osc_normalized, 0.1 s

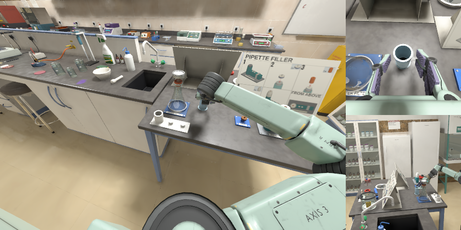R 784 16 85, 72 2 -69, 3 -100 0, 62. Base. Camera 235 25 447, 70 22 -68, 30 -95 0

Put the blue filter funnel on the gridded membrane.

[0.045, -0.002, -0.044, 0.000, 0.000, 0.000, -0.03, 0.000, 0.000, 0.000]
